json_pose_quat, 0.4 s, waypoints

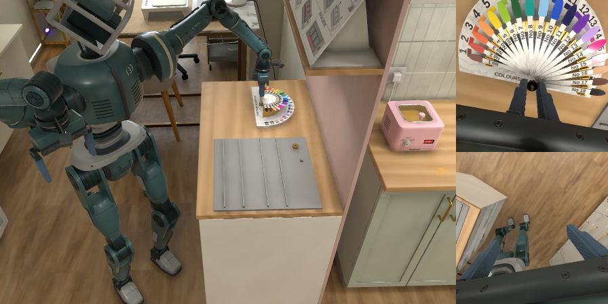R 375 -300 506, 0 0 -100, 0 -100 0, 110. L 149 712 91, 0 1 -100, 71 -70 0, 17. Base. Camera 1137 -554 1191, -51 53 -68, 73 68 -1
{"right": {"position": [0.375, -0.300, 0.506], "rotation": [0.001, -1.000, 0.000, 0.000], "gripper": 0.110}, "left": {"position": [0.149, 0.712, 0.091], "rotation": [0.002, -0.922, -0.386, -0.002], "gripper": 0.017}, "base": [0.000, 0.000, 0.000]}

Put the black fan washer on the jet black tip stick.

{"left": {"position": [0.149, 0.712, 0.087], "rotation": [0.000, -0.923, -0.386, 0.001], "gripper": 0.032}}
